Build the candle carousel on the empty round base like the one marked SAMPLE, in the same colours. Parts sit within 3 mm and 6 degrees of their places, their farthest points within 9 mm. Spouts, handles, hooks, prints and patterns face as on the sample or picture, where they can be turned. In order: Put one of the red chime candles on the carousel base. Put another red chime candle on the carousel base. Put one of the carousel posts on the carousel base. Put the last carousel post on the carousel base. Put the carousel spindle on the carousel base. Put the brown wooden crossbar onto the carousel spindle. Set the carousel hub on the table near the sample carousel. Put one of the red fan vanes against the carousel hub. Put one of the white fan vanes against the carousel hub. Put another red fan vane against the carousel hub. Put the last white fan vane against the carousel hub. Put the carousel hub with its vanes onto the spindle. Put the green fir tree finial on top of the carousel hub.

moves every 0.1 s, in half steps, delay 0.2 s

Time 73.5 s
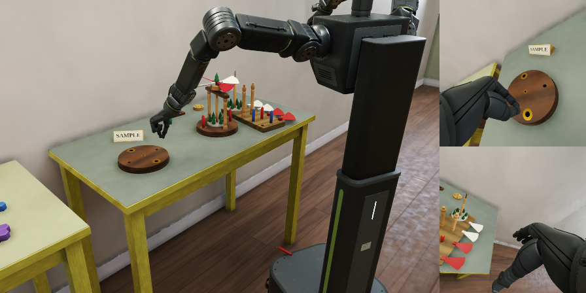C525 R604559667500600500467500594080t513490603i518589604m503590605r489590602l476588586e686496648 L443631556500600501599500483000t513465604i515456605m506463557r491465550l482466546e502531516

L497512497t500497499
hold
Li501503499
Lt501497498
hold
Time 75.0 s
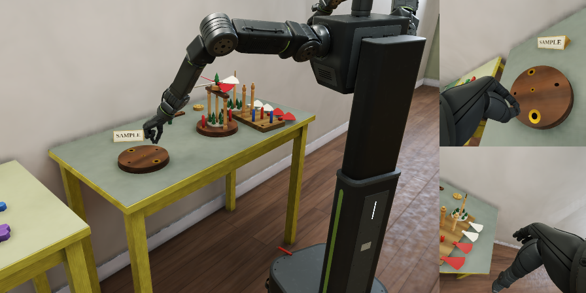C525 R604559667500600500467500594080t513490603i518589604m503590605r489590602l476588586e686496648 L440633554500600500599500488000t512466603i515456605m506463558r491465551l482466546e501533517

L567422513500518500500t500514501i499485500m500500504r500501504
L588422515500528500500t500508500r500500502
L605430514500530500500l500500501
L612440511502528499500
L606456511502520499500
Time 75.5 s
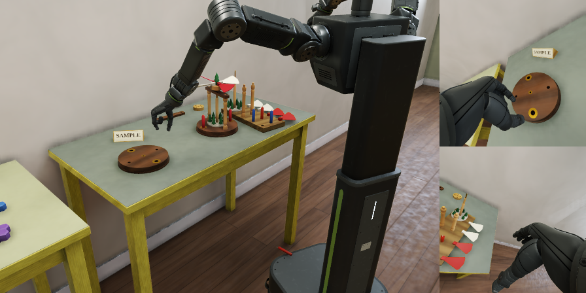C525 R604559667500600500467500594080t513490603i518589604m503590605r489590602l476588586e686496648 L452619556499600500597501476019t512482604i513439606m506463563r491466555l482466548e508520511

L591468510
L569480508t500499500i499501500l501500501
L548488506
L528494504i500501500
Ll500501500
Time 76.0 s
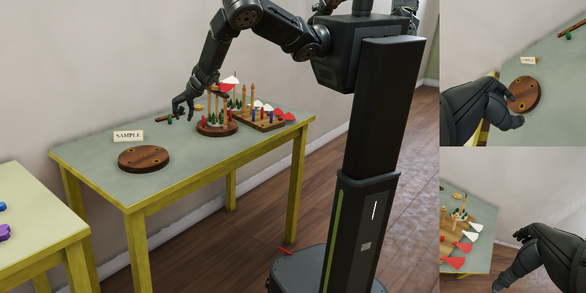C525 R604559667500600500467500594080t513490603i518589604m503590605r489590602l476588586e686496648 L469612558499600501595501468018t512482604i512439606m506463563r491466556l482466550e516513505

L508498498
hold
hold
hold
R518496503 L515508502498504494500
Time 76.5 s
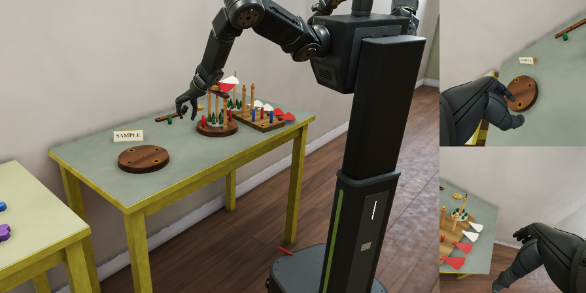C525 R604559667500600500467500594080t513490603i518589604m503590605r489590602l476588586e686496648 L471612558500600501595501468018t512482604i513439606m506463563r491466556l482467550e517513505

R533490506 L528522504496508489500
R560482513 L552546507494516481500
R587478517e593530476 L574564511492522473500
R612480516e613546467 L594580513490528468500
R624486510500502500500e624564460 L606586511489530464500
R629498496500504500500e622580456 L612588511487532464500
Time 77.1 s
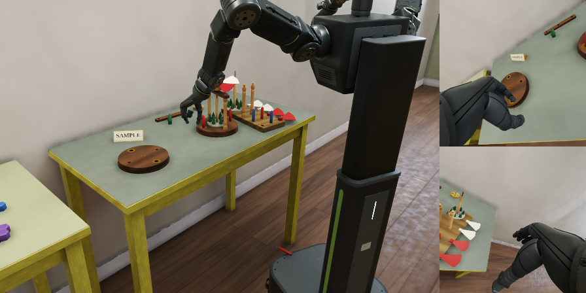C525 R614556670500600500467500594080t513490603i518589604m503590605r489590602l476588586e700500645 L479620560511599497591489460018t512482604i513439606m506463563r491466556l482467550e512515509

R622510483 L617588508487534464500
R608518477499504498500 L621584507489538466500
R591520476499504498500 L626580503490540468500
R567516481499504498500e551566470 L630574500493540471500
R544510486e534540475 L633568497496542472500
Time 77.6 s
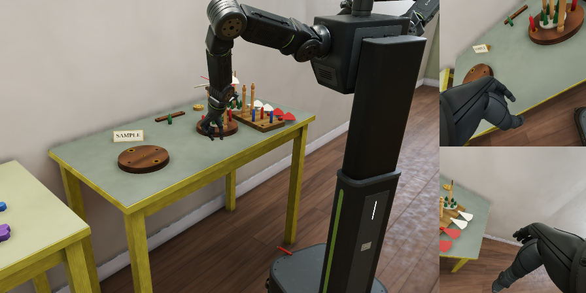C525 R637557669499600500469499595080t513490603i518589604m503590605r489590602l476588586e723519636 L503637562532593483573464442018t512482604i513439606m506463563r491466556l482467550e503526516

R525506492499502498500 L635558490498542473500
L632548486502542474500
R505500496 L621534484506538477500
L604522483509532481500
L579512484509524487500
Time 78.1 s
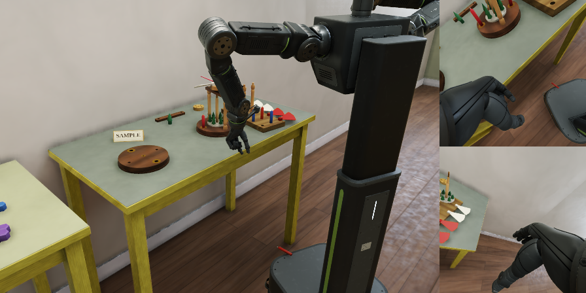C525 R645559667500600500470500596080t513490603i518589604m503590605r489590602l476588586e727524633 L529650560542586470546452425018t512482604i513439606m506463563r491466556l482467550e498540521

L555504487506516492500
L531502492
L515500495501504497500
hold
hold
